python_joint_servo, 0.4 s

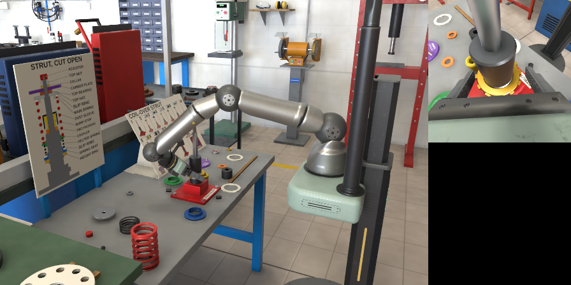R joints -19 68 5 64 150 -97 -22, 549 98 814, -46 -66 -59, -82 57 0, 96. Torso joints 503. Base. Camera -171 1387 1483, 41 -84 -34, -90 -44 -1
arm.servo_j([-0.340, 1.193, 0.080, 1.112, 2.622, -1.698, -0.388])
arm.gripper.move(0.096)
torso.move(0.503)
base.move(0.000, 0.000, 0.000)

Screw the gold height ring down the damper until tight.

arm.servo_j([-0.367, 1.151, 0.085, 1.208, 2.530, -1.614, -0.438])
